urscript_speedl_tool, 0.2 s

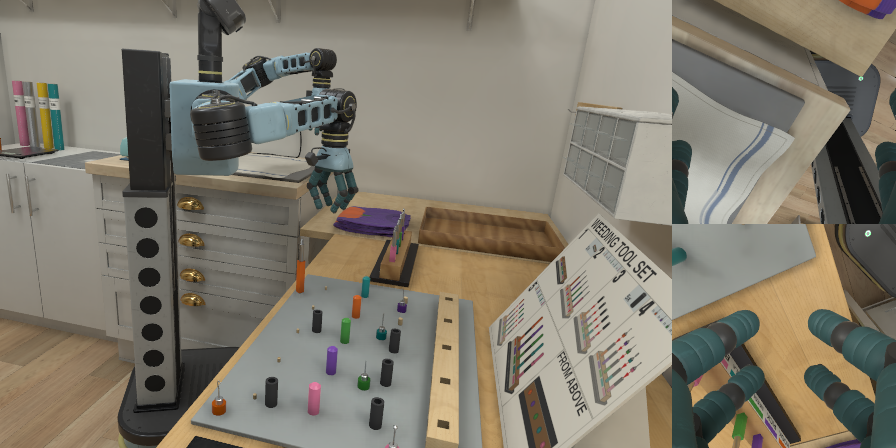R 8 277 1058, 1 100 1, -80 0 60, 26, tips 19 -21 131, 19 21 131, -19 20 131, -19 -20 131. L -46 167 1606, 0 100 0, 21 0 -98, 112, tips 19 66 131, 19 -66 131, -19 -66 131, -19 66 131. Base. Camera 466, 2 29 96, 100 -6 0

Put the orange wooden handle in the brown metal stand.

speedl(in_tool([0.205, -0.047, 0.071, 0.00, -0.01, 0.29]), a=5) # right
rq_move(196) # right
set_thumb([0.000, 0.000, 0.000]) # right
set_index([0.000, 0.000, 0.000]) # right
set_middle([0.000, 0.000, 0.000]) # right
set_ring([0.000, 0.000, 0.000]) # right
speedl(in_tool([0.000, 0.000, 0.000, 0.00, 0.00, 0.00]), a=5) # left
rq_move(0) # left
set_thumb([0.000, 0.000, 0.000]) # left
set_index([0.000, 0.000, 0.000]) # left
set_middle([0.000, 0.000, 0.000]) # left
set_ring([0.000, 0.000, 0.000]) # left
set_base([0.000, 0.000, 0.00])
